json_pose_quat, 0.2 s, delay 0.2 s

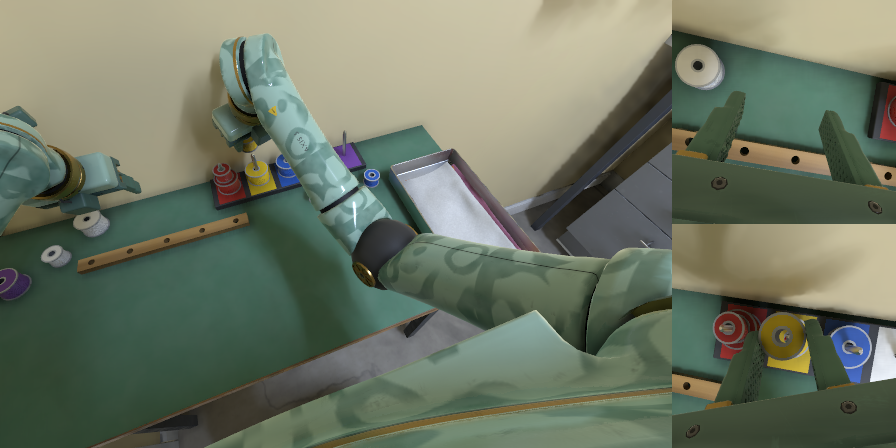R 624 -19 127, 46 17 -87, 36 -93 1, 35. L 584 228 119, 50 -1 -87, 0 -100 1, 63. Base. Head -20 57. Camera 146 -24 524, 51 -19 -84, -35 -94 0
{"right": {"position": [0.624, -0.019, 0.127], "rotation": [0.044, -0.950, -0.179, -0.251], "gripper": 0.035}, "left": {"position": [0.584, 0.228, 0.119], "rotation": [0.005, 0.966, -0.001, 0.259], "gripper": 0.063}, "base": [0.000, 0.000, 0.000], "head": [-0.353, 1.001]}

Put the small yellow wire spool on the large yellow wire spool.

{"right": {"position": [0.624, -0.019, 0.109], "gripper": 0.025}}
